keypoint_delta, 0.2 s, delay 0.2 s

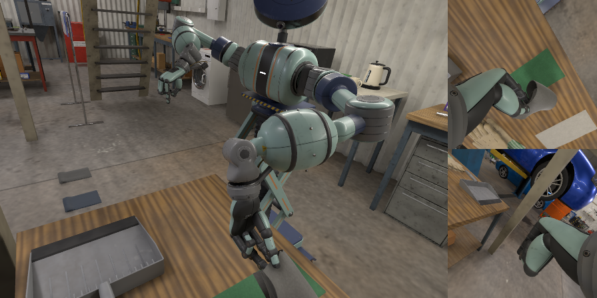R -195 319 993, -12 98 -13, -65 -18 -74, 0, tips 21 44 80, 17 48 125, 6 44 74, -10 40 66. L 127 411 332, 49 48 -73, 28 -88 -39, 2, tips 15 -34 125, 24 -50 126, 6 -52 126, -10 -43 56. Camera 1379, 4 46 89, 100 -9 0

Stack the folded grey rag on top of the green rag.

R500500500t501500500i499500500m500500500r500500500 L488540517491529511491519510t501482494i498509496m500508496r500501500
